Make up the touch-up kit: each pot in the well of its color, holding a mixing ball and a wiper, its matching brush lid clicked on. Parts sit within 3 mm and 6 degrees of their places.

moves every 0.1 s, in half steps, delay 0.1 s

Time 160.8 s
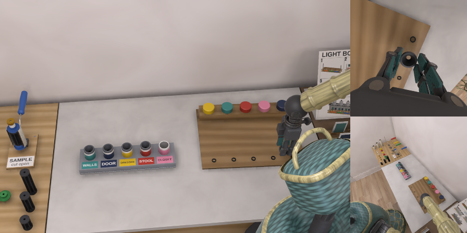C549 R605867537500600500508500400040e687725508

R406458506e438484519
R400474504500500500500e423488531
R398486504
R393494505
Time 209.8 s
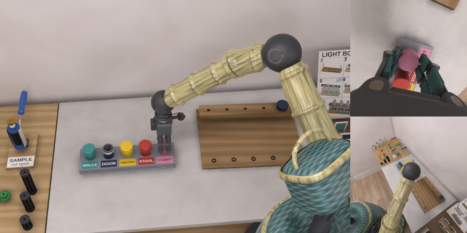C549 R489870542500600500508500400053e580736520

hold
R500492500
R500482500
R506472503
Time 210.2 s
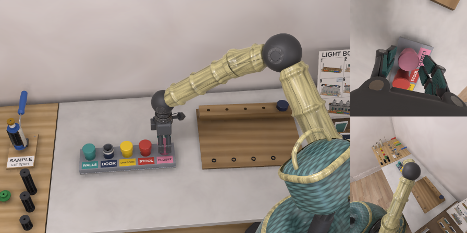C549 R489869542500600500508500400066e581735519

R534470514
R566472528
R591482538
R598490542e582482519
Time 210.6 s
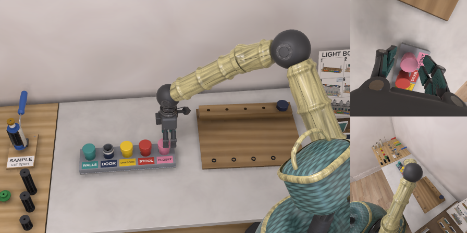C549 R499862546499600500508500400066e593729520

R602496543e586488521
R602498545e584490519
R602498545500502498500e583492515
R604500545
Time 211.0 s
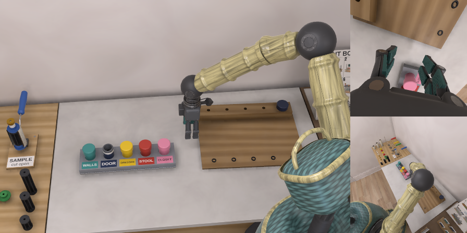C549 R521862556499600500508500400066e612727525

R602500545
R602500545
R602498545e586502509
R600500542e586506507
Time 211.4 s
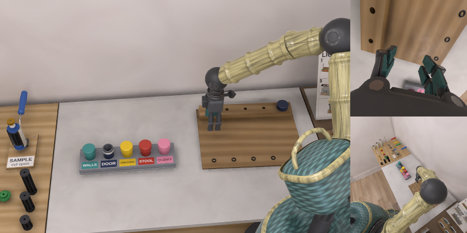C549 R544862566500600500507500400066e631727527

R600500544500502500500e583506503
R600500544e583508501
R600498544e582510498
R602500545e580512496
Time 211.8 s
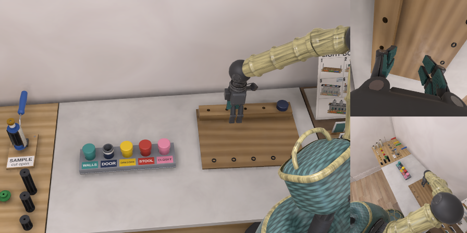C549 R566862576499600500506500400066e650729527

R600500544e578514494
R600500544e576516493
R600498544e575518491
R600500544500502498500e573520491
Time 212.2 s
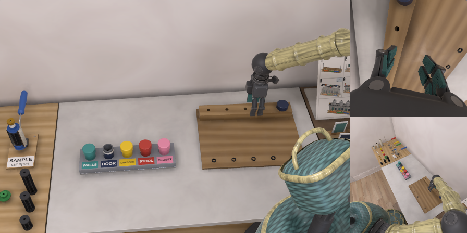C549 R589862586499600500506500400066e669733526

R596502543e565520491
R590504542e559520490
R575506534e546518494
R560508527e535516496
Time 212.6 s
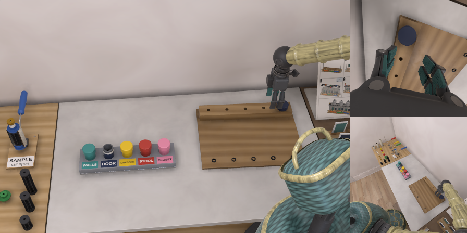C549 R610863596499600500505500400066e682738524

R536508517
R519508509
R506504503
hold
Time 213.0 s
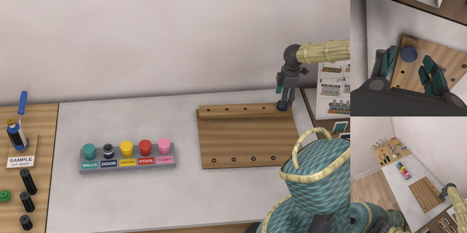C549 R617865599500600500505500400066e685740525

hold
hold
hold
R500498500
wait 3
R498510498
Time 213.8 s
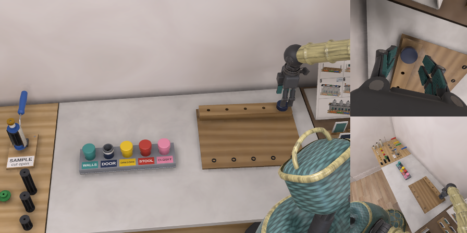C549 R617865599500600500505500400066e685740524

R500520498
R500534498
R500540498
R500532498
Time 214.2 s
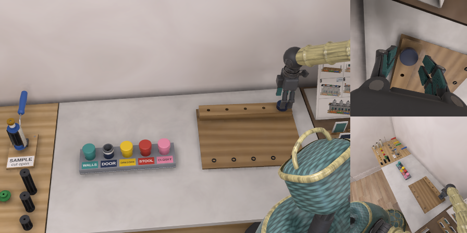C549 R617870599500600500505500400066e683742527

R500518500502500500474
hold
R498502498e506506501
hold
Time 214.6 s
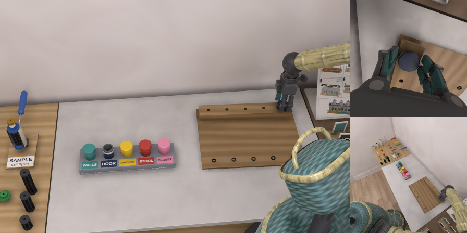C549 R618874599500600500505500400048e683743528

hold
hold
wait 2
R500488500
R500470500
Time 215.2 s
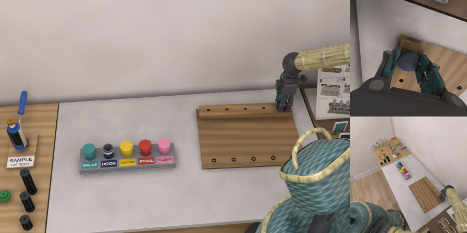C549 R618874599500600500505500400048e684743528

R498442498
R491422494
R468418488e494468475
R441430479e476468486
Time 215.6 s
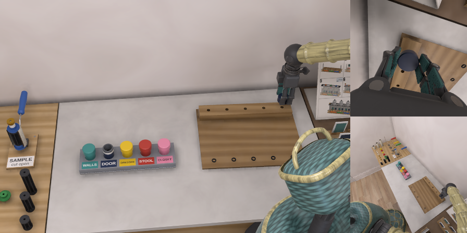C549 R615859598500600501505501400048e684737522

R417460473e451470499
R402484468e433474510
R396498465e426480515
R397500463e426484515
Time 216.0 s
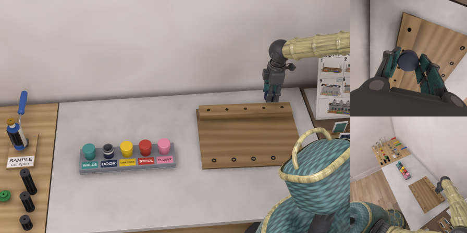C549 R595853591501600501505501400048e671731523

R397500463e427486513
R396500465e425488511
R396500465e423490511
R396500465
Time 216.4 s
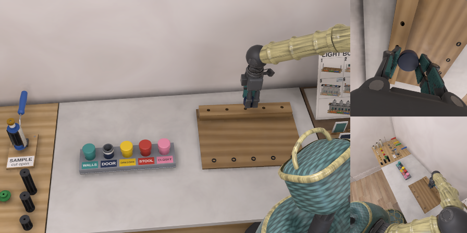C549 R572854584501600501505501400048e653728525

R396498465
R396498465
R396500465500498500500
R398500468e422504504
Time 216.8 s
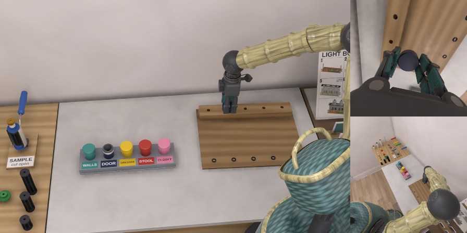C549 R549854576501600501506501400048e634726526

R398498468
R398500466
R396498465
R396500465
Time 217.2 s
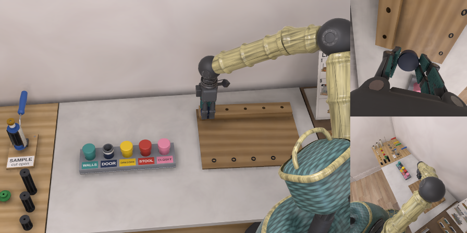C549 R527853569501600500506500400048e616727525

R396500465
R398500468500498502500e426516495
R398498466e426520493
R398500466e423520488
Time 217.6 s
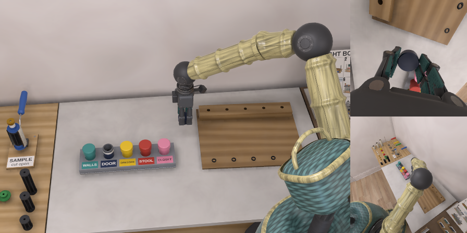C549 R504853561500600500507500400048e598730523

R396500465e421522486
R396498467e422524484
R398500468e422526482
R398500466e422528480
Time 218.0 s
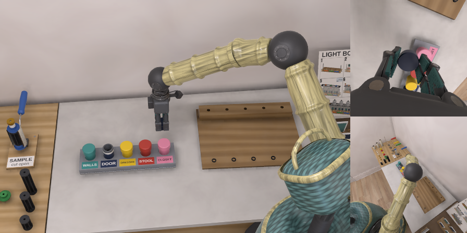C549 R482853554501600500507500400048e581735519

R396500465e423532478
R398500466e423536476
R396500465e423540474
R398502468502498500500e423544474
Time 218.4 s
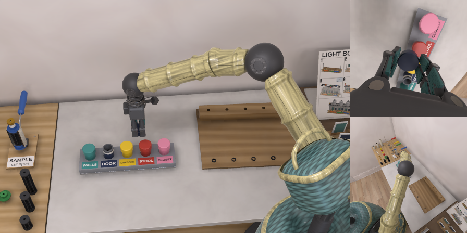C549 R459853546500600500507500400048e563743514

R404502469
R408504469
R425506476
R442506482
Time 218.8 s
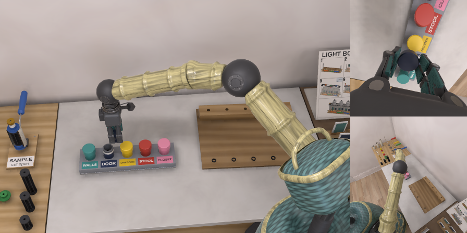C549 R440854539501600500508500400048e548754508

R463506489
R481508493
R491504496
hold
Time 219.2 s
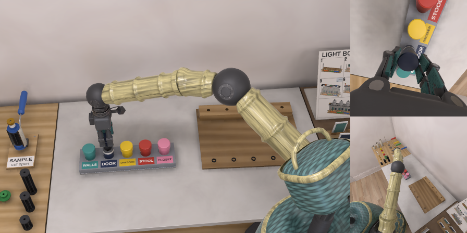C549 R434856537500600501508500400048e543758506

hold
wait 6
R502500500
hold
hold
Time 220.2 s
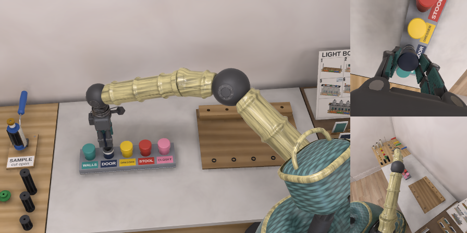C549 R434856537500600501508501400048e543757506

hold
R500504500
R502514500
R504526499
R502536498
